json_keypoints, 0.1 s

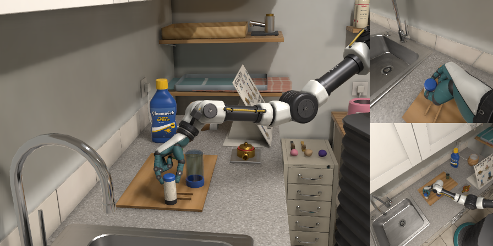R 716 -48 87, 4 50 -87, 100 -8 0, 15, tips 15 26 124, 15 69 125, 7 44 63, -10 41 57, -22 41 51. Base. Camera 848 1057 603, -16 -94 -30, -98 18 -4
{"arm": {"points": [711.6, -107.8, 191.1, 698.6, -46.7, 87.1, 734.0, -49.7, 87.0], "thumb": [14.8, 26.1, 123.9], "index": [14.5, 68.7, 125.0], "middle": [6.5, 44.4, 62.8], "ring": [-10.0, 41.3, 56.8], "little": [-21.6, 40.8, 51.2]}, "base": [0.0, 0.0, 0.000]}

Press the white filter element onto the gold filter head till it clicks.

{"arm": {"points": [710.8, -110.0, 213.2, 705.7, -49.4, 109.2, 726.0, -51.3, 109.1], "thumb": [19.8, 62.7, 107.3], "index": [22.0, 30.6, 108.0], "middle": [6.5, 44.6, 62.4], "ring": [-10.0, 42.4, 55.8], "little": [-21.6, 41.8, 51.2]}, "base": [0.0, -0.1, 0.000]}
